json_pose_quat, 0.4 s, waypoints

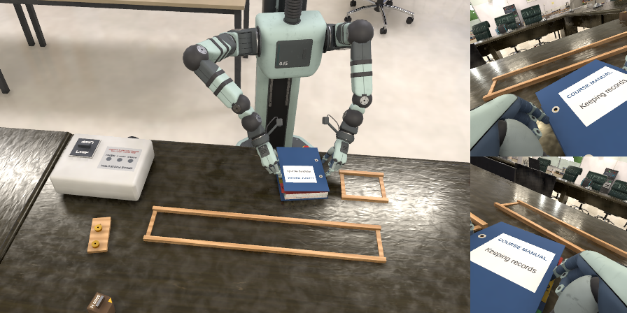R 570 -120 46, 4 52 -86, 100 -7 0, 35, tips 8 6 104, 10 72 105, 5 37 61, -8 34 54. L 577 38 46, -2 -52 -85, -100 4 0, 35, tips 8 -7 105, 10 -73 105, 5 -37 62, -8 -34 54. Base. Camera 1607 -397 1170, -70 8 -71, 11 99 0
{"right": {"position": [0.570, -0.120, 0.046], "rotation": [0.184, -0.706, -0.655, -0.196], "gripper": 0.035, "thumb": [0.008, 0.006, 0.104], "index": [0.010, 0.072, 0.105], "middle": [0.005, 0.037, 0.061], "ring": [-0.008, 0.034, 0.054]}, "left": {"position": [0.577, 0.038, 0.046], "rotation": [0.196, 0.668, -0.694, 0.185], "gripper": 0.035, "thumb": [0.008, -0.007, 0.105], "index": [0.010, -0.073, 0.105], "middle": [0.005, -0.037, 0.062], "ring": [-0.008, -0.034, 0.054]}, "base": [0.000, 0.000, 0.000]}

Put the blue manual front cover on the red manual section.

{"right": {"position": [0.568, -0.112, 0.046], "rotation": [0.188, -0.700, -0.661, -0.195], "gripper": 0.033, "thumb": [0.013, 0.007, 0.104], "index": [0.013, 0.069, 0.105], "ring": [-0.008, 0.034, 0.055]}, "left": {"position": [0.574, 0.029, 0.045], "rotation": [0.202, 0.660, -0.699, 0.189], "gripper": 0.033, "thumb": [0.013, -0.007, 0.104], "index": [0.012, -0.071, 0.105], "middle": [0.005, -0.037, 0.061]}}
